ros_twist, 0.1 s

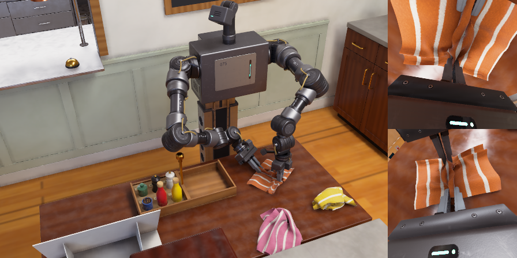R 455 -11 17, 63 45 -64, 58 -82 0, 10. L 542 50 13, 0 0 -100, -58 82 0, 4. Base. Camera 1743 -709 1272, -78 24 -57, 32 95 -4

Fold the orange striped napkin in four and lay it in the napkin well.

right_twist: {linear: {x: 0.000, y: 0.000, z: 0.000}, angular: {x: 0.00, y: 0.00, z: 0.00}}
right_gripper: {position: 0.050}
left_twist: {linear: {x: 0.000, y: 0.000, z: 0.010}, angular: {x: 0.00, y: 0.00, z: 0.00}}
left_gripper: {position: 0.044}
cmd_vel: {linear: {x: 0.000, y: 0.000}, angular: {z: 0.00}}
